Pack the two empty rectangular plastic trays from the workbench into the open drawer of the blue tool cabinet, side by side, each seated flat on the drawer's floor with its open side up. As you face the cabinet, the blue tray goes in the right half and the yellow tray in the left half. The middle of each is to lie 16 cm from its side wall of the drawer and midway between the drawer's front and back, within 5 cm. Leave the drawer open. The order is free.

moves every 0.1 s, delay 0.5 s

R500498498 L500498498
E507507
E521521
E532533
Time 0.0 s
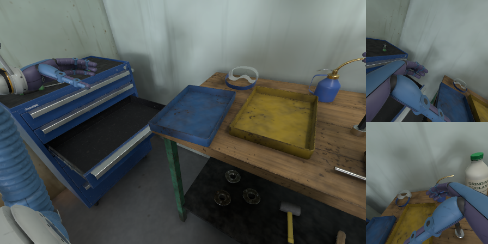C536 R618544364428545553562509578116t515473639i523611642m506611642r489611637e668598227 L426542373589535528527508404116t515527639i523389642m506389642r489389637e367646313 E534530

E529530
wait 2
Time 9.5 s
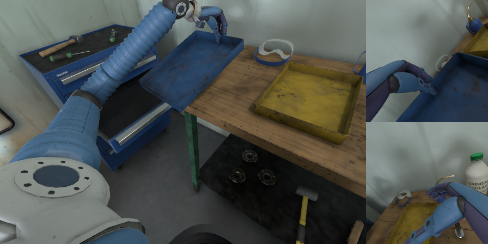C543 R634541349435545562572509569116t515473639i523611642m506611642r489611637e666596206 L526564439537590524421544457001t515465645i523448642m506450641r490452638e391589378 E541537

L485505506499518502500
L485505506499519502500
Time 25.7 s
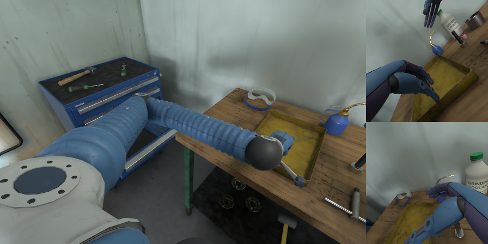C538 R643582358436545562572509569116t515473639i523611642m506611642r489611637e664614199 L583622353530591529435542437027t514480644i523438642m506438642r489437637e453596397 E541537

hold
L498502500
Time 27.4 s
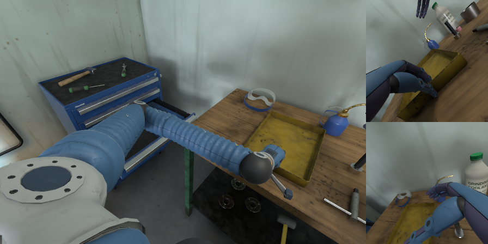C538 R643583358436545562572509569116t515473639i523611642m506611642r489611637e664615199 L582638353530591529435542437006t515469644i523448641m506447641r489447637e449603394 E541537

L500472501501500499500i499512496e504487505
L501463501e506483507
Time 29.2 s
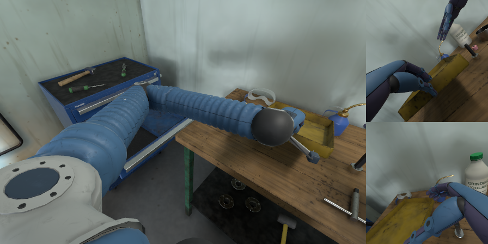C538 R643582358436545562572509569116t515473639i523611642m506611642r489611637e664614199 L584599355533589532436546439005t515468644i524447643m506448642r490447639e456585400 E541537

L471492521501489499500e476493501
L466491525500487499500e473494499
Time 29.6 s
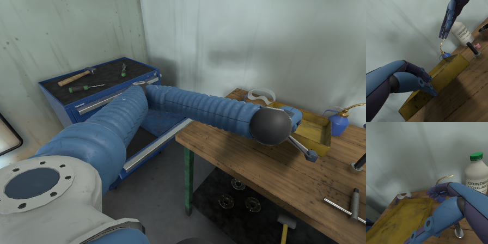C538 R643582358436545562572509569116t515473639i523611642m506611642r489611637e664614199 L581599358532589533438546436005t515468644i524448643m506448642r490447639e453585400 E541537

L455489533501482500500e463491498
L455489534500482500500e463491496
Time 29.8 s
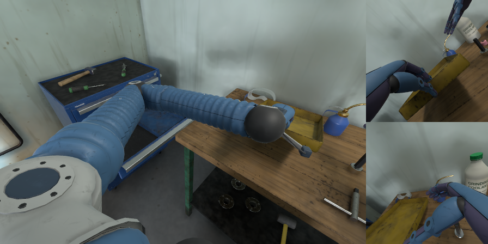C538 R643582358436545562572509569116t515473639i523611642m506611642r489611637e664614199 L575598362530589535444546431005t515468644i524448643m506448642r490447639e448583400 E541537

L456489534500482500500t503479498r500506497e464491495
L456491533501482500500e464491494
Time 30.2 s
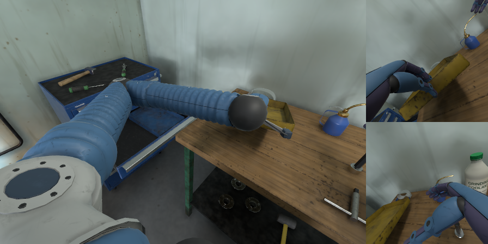C538 R643582358436545562572509569116t515473639i523611642m506611642r489611637e664614199 L558595375521589539461545419005t515468644i524448643m506448642r490447639e433579399 E541537

L455504525500484500500
L455509522500485500500
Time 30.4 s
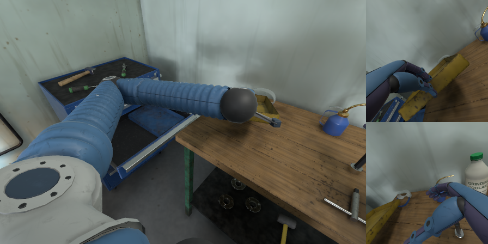C538 R643582358436545562572509569116t515473639i523611642m506611642r489611637e664614199 L548593383516590540472543414005t515468644i524448643m506448642r490447639e425577398 E541537

L455515518500486500500
L454521515500486500500
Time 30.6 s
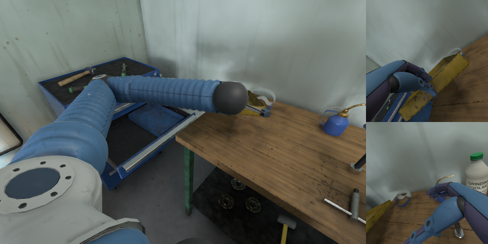C538 R643582358436545562572509569116t515473639i523611642m506611642r489611637e664614199 L539592390511590541483543411005t515468644i524448643m506448642r490447639e417575396 E541537

L454525512500486500500e464494483
L454527511500487500500
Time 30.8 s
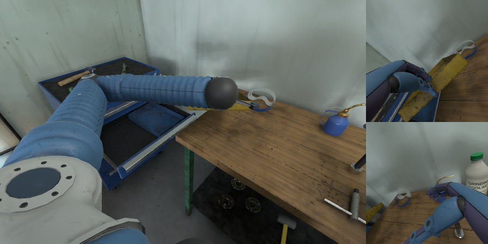C538 R643582358436545562572509569116t515473639i523611642m506611642r489611637e664614199 L529593395506591541493541409005t516468644i524448643m506449642r490448639e409574394 E541537

L454528510500488500500
L454529510499488500500
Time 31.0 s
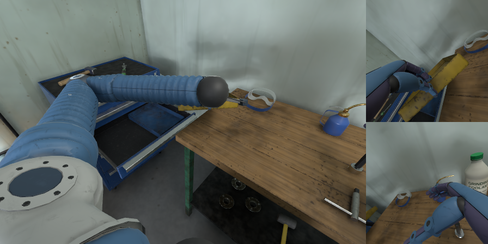C538 R643582358436545562572509569116t515473639i523611642m506611642r489611637e664614199 L519596399502592540503540408005t516468644i524448643m506449642r490448639e401573390 E541537

L454528509500487500500
L455526508500487500500
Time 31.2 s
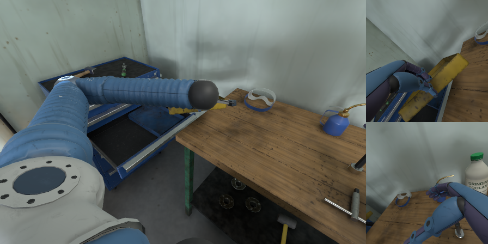C538 R643582358436545562572509569116t515473639i523611642m506611642r489611637e664614199 L510602402499592539512539409005t516468644i524448643m506449642r490448639e392572386 E541537

L455524506500487501500
L456523503501486501500
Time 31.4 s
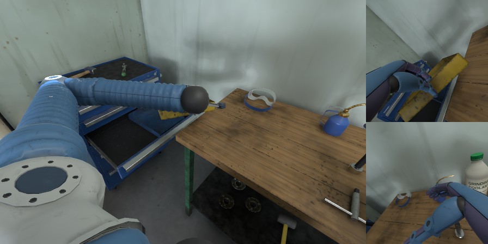C538 R643582358436545562572509569116t515473639i523611642m506611642r489611637e664614199 L500609405496593537520537410005t516468644i524448643m506449642r490448639e384570382 E541537

L457521500501486501500
L458518497502486501500i496514493m500506496r500506497
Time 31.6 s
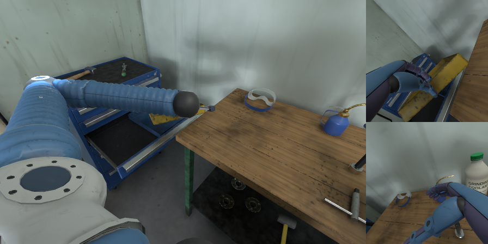C538 R643582358436545562572509569116t515473639i523611642m506611642r489611637e665614199 L490616407493593535529536411005t516468644i524448643m506449642r490448639e377568377 E541537

L461515495502487502500
L465512494502488502500
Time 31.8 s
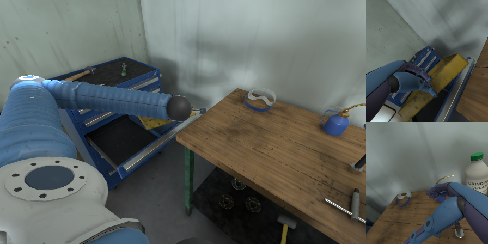C538 R644582358436545562572509569116t515473639i523611642m506611642r489611637e665614199 L480621409490594533537535414005t516468644i524448643m506449642r490448639e372566373 E541537

L471509494502490502500
L477506495502492502500
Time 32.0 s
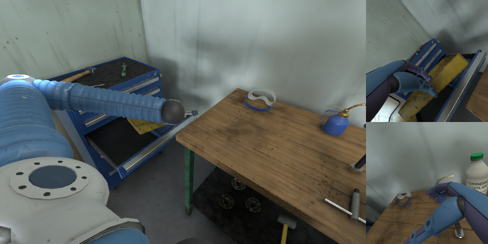C538 R644582358436545562572509569116t515473639i523611642m506611642r489611637e665614199 L471627409487594532546535418005t516468644i524448643m506449642r490448639e367563369 E541537

L485504496502494502500
L490501497502496502500
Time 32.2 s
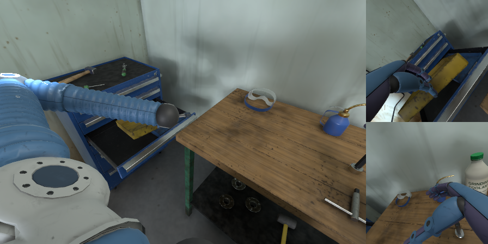C538 R644582358436545562572509569116t515473639i523611642m506611642r489611637e665614199 L462631408483594531553535423005t516468644i522448643m506449642r489448639e364561366 E541537

L495499498
L498498498501499502500
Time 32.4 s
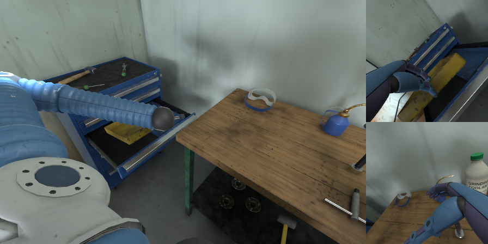C538 R644582358436545562572509569116t515473639i523611642m506611642r489611637e665614199 L456633407481593530559536427005t516468644i522447643m506449641r489450638e362559364 E541537

L500498498501500503500
Lt500479498i498516492
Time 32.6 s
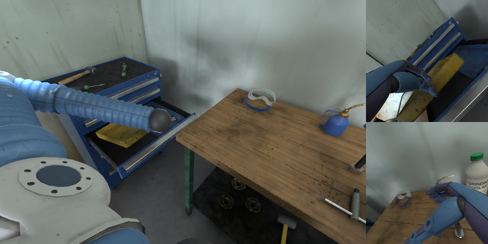C538 R644582358436545562572509569116t515473639i523611642m506611642r489611637e665614199 L452635407479593530562536430005t516468644i522447643m506449641r489450638e361558363 E541537

Li498515493
L499499500501500502500
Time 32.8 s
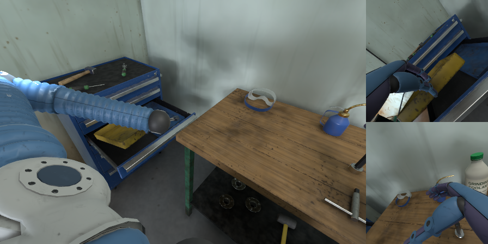C538 R644582358436545562572509569116t515473639i523611642m506611642r489611637e665614199 L451635406478593530563537432005t516468644i522447643m506449641r489450638e361557363 E541537

L497502501500501502500i498516492
L494508504
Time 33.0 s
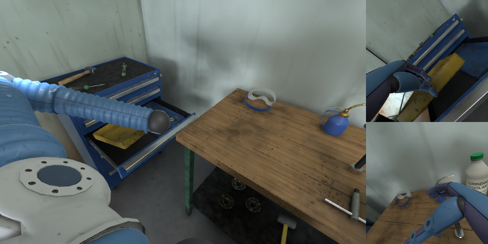C538 R644582358436545562572509569116t515473639i523611642m506611642r489611637e665614199 L451635406477593530563537432005t516468644i522447643m506449641r489450638e361558363 E541537

L490515508500502502500
L486521512500503502500
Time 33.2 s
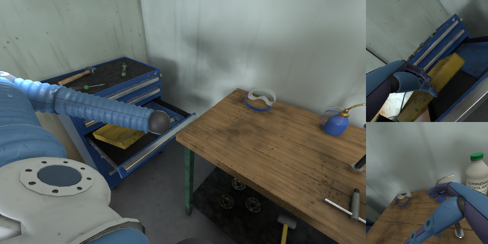C538 R644582358436545562572509569116t515473639i523611642m506611642r489611637e665614199 L451635406477593530562538432005t516468644i522447643m506449641r489450638e361558363 E541537

L483524515500504502500
L480525516500503502500
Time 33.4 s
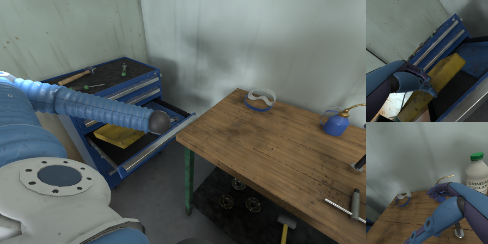C538 R644582358436545562572509569116t515473639i523611642m506611642r489611637e665614199 L450636407476593529562538431005t515468644i522447643m506449641r489449638e361558363 E541537

L479522517500502502500
L479520517500501501500
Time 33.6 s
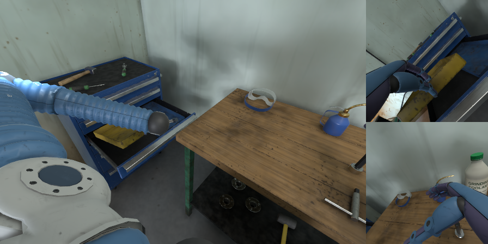C538 R644582358436545562572509569116t515473639i523611642m506611642r489611637e665614199 L448640408476593529561537430005t515468644i523448643m506449641r489449638e360557363 E541537

L481520515500500499500
L485522512498499498500
